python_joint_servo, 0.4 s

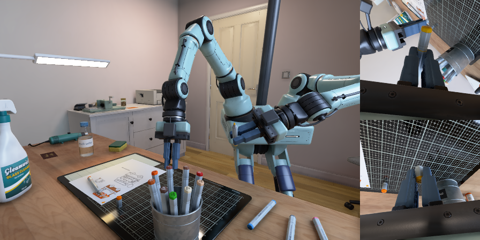R joints 26 25 -5 100 -2 19 -23, 392 -429 777, 35 -3 -94, 18 98 3, 12. L joints 11 73 60 92 -40 15 -5, 382 -247 858, 6 -92 -38, 68 32 -66, 12. Torso joints 273. Camera 929 -377 1008, -98 -5 -18, -5 100 0
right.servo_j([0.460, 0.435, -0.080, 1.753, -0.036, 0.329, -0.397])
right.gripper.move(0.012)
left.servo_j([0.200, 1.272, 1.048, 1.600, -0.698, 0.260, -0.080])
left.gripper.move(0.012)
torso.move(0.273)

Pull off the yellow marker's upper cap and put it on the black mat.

right.servo_j([0.488, 0.564, -0.080, 1.754, -0.050, 0.172, -0.415])
right.gripper.move(0.000)
left.servo_j([0.239, 1.281, 1.062, 1.613, -0.570, 0.270, 0.050])
left.gripper.move(0.000)
